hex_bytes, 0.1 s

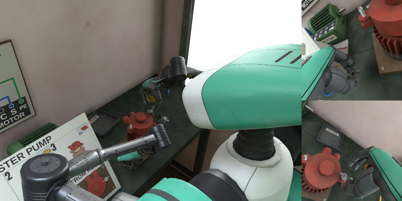R 11 613 768, 0 100 0, -71 0 71, 40, tips 15 20 124, 24 74 125, 6 75 125, -10 40 66, -22 39 60. L -57 741 583, 0 100 1, 93 1 -36, 12, tips 15 -33 124, 24 -59 126, 6 -60 125, -10 -43 56, -22 -41 51. Base. Camera 1584, 1 61 79, 100 -2 0

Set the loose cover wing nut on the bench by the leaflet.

8087FA8008008008009518008008008008008008008008008008008008008008007F780F8727F87FF7F1FFF801816801800800800800800800800800800800800800800800800
